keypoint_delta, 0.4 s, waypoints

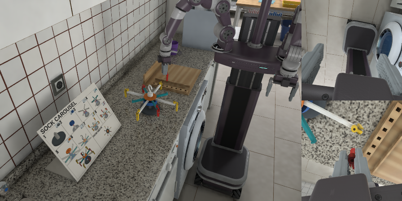R 91 778 1358, 0 100 1, -23 -1 97, 14. L 633 691 978, 0 100 0, -92 0 39, 94. Base. Camera 971, 0 59 80, 100 0 0

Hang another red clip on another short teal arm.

R505539426500499511502500483 L500500499500500501500501501 B499500500
